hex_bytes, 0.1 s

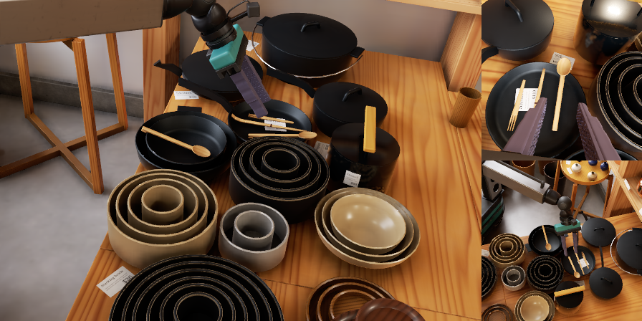R 111 684 1030, 56 82 -8, -14 -1 -99, 46. Camera 787, 6 63 77, 100 -9 0

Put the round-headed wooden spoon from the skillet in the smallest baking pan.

800800800800800800A3E
